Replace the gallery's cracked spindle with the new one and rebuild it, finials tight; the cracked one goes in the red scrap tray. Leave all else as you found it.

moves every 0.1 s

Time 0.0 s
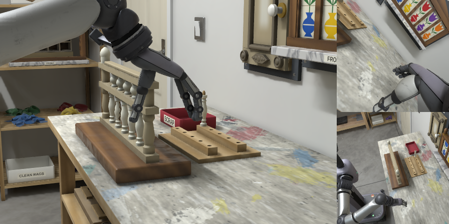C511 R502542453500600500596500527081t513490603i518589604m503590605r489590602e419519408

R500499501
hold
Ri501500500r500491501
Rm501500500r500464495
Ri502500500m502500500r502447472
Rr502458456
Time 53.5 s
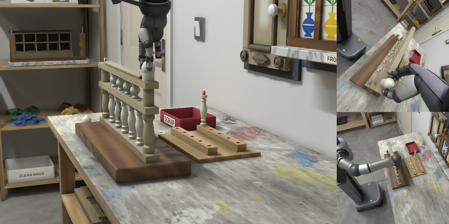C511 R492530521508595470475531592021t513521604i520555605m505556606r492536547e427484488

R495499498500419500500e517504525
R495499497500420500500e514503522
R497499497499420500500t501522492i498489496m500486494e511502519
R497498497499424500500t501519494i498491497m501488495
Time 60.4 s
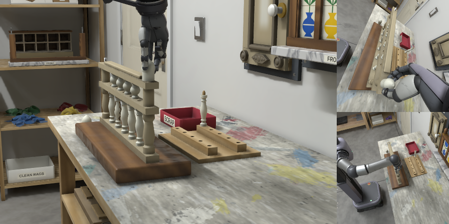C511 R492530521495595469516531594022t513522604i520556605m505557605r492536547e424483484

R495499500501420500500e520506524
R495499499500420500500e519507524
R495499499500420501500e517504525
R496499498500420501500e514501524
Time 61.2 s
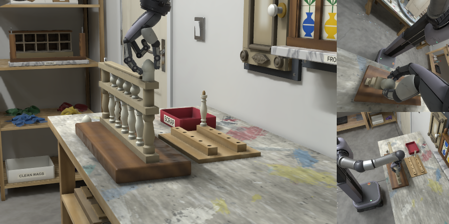C511 R492530520530595496405531511022t512521604i520555605m505557605r492536547e433484497

hold
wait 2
Rt502517495
Rt501513497i499494499m500493498
R498499501500502500500t500504499i500498499m500498499
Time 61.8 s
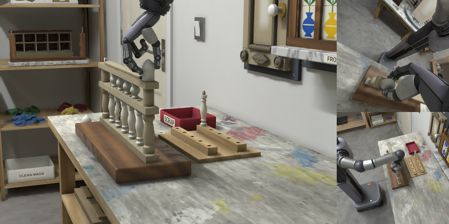C511 R492530520531595499405531504022t512521604i520555605m506556605r492536547e433484497

R498499501500506500500t500499500i500501500m500501500
R499499501500515500500t500498500i500502500m500502500
R499499502500527500500t500498500i500504500m500504500
R500499503500546500500t500497500i500505500m500505500
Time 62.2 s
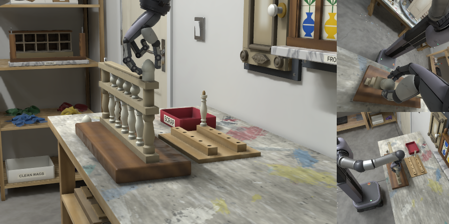C511 R492530520530595495406531516027t512518605i521558605m506559605r492536547e433484497

R500499503500563500500t500496500i500505500m500505500r500499504e495503488
R501499503500574500500i500504500r500498505
R501499503500579500500r500498506
R502498503500581500500t501500500i499501500r500499505
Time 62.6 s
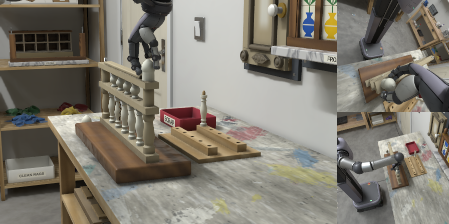C511 R492530520519595475441531574036t512515605i521563605m506564605r492534552e430485492

R502498503501582500500e482499473
R502499502501583500500
R502499501501583500500r500500501
R502499500501582500500
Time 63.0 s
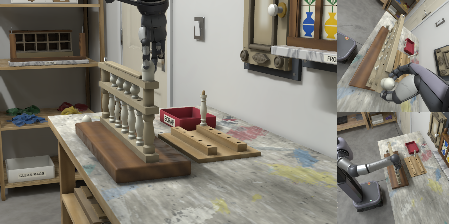C511 R492530520493595469521532592036t513515605i520563605m506564605r492534555e425484484

R502499500501582500500e483494484
R502499499501582499500
R501499498501582499500
R501499498501582499500e493485501
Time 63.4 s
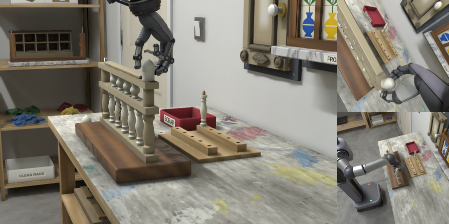C511 R492530520472595486585532542036t513515605i520563605m506564605r492534555e420481480

R500499498500582499500
R499499498500583499500e502482514
R499498497500583499500
R498499497500583499500
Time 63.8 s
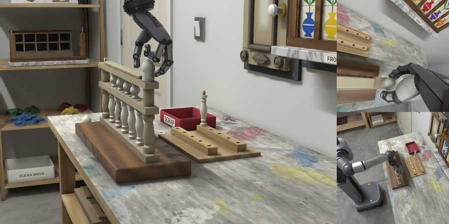C511 R492530520471595513586532460036t513515605i520563605m506564605r492534555e420475484

R497498497500583499500e512484528
R496499498499583500500
R496499499499582500500
R495499501499582500500e516496530
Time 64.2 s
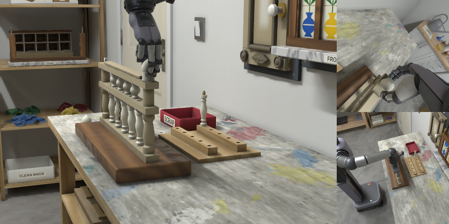C511 R492530520492595531522532408036t513515605i520563605m506564605r492534555e423470493

R496499502499578500500e515501525
R496499502499557500500
R497499501499533500500
hold
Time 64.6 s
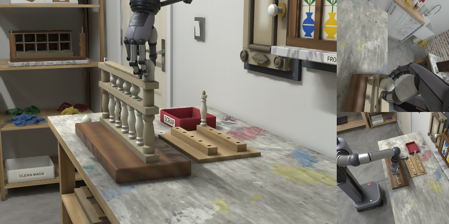C511 R492530520512595528461531413036t513515605i520563605m506564605r492534555e427470499

hold
hold
hold
Rt500505500i500497500m500496500
R500499500500499500500i500496500
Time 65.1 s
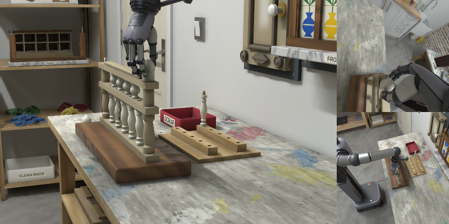C511 R492530520514595527454531416034t513516605i520563605m506563605r492534555e427470500

R499499500500498500500t500505500i500496500m500496500
R499499500500497500500t500499500i500496500m500496500
R499499500500497500500t500499499i500496500m500496500
R499499500500496499500i500496500m500496500
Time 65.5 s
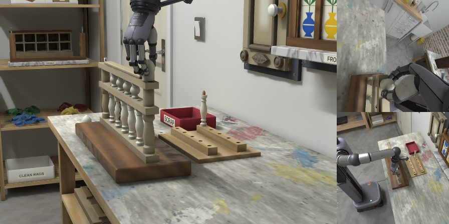C511 R492530520514595527456531415028t513518605i520558605m506558605r492534555e427470500

R499499501500492499500i500496500m500496500
R500499501500487500500i500496500m500495500
R500499501500477500500t500504500i500499500m500499500
R501499501500466500500t501510499i500497499m499497499r500500498
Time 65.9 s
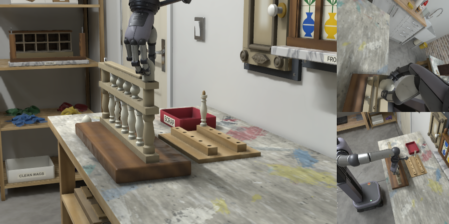C511 R492530519510595529468531411025t513517604i520555605m506555606r492534555e427470499

R502499501500450500500t501516497i499494498m499494497e490501482
R503499501500436500500t501516496i499492497r500500497
R503499501500427500500t500516496i499490497m500491496
R502499502500422499500r500500498e486511469
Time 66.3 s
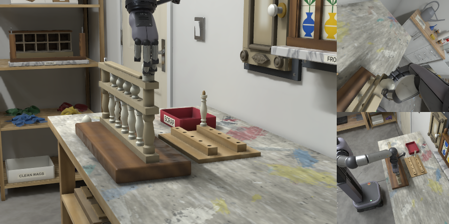C511 R492530520492595530525531408022t513520604i520555605m505555605r492534552e423470493

R502499503500421499500t500516496r500500498
R501499504500420499500r500500498
R500499505500420500500e492521475
R499499505500420500500r500500498e495523479
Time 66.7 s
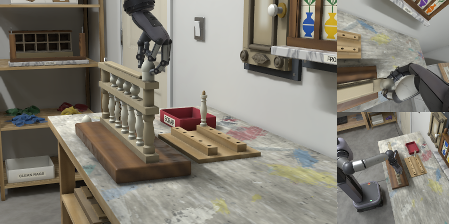C511 R493530520472595513586531460022t513520604i521554605m505555605r492534550e420475484

R498499505500420500500e499522485
R497499505500420500500e502519491
R496499504500420500500r500501499e505516497
R496499504500420500500e510513504
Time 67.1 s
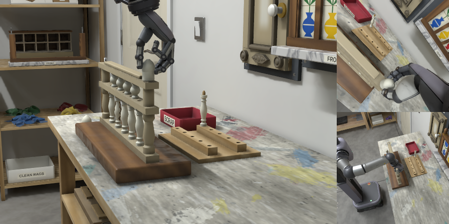C511 R493530520472595487586531540022t513520604i521555605m505555605r492534549e420481480

R495499503501420500500e513511509
R494499502501420500500e517509514
R494499501501420500500r500501499e518507518
R494499500500420501500e520505523
